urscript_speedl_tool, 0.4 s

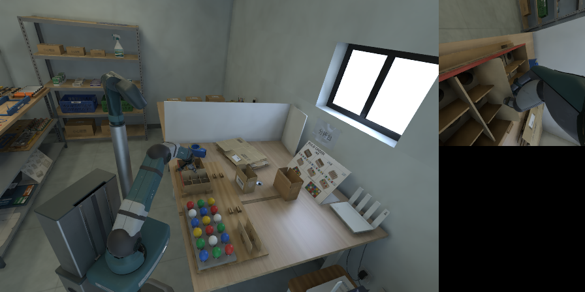R -81 898 1158, 52 85 8, -42 18 89, 0, tips 15 39 123, 24 53 126, 7 51 126. Base. Camera 1761, 5 51 86, 100 -10 0

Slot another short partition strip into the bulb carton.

speedl(in_tool([0.004, -0.005, 0.008, -0.15, -0.04, 0.29]), a=5)
rq_move(255)
set_thumb([0.000, 0.000, 0.000])
set_index([0.000, 0.000, 0.000])
set_middle([0.000, -0.003, -0.001])
set_base([0.000, 0.000, 0.000])
